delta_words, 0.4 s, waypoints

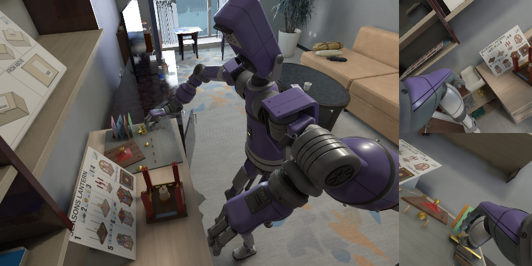R -361 829 1105, -59 76 -27, -68 -65 -33, 14, tips 15 32 125, 24 61 126, 6 61 126, -10 40 66. L 67 430 210, 0 100 0, 97 0 23, 96, tips 15 12 123, 21 -106 124, 4 -106 125, -13 -107 122. Base. Camera 893, -3 63 77, 100 4 0

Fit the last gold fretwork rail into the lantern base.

R down 19 near 20 tipaway 3 cw 24 tipleft 9 open 1t500500500i500500500r500500500
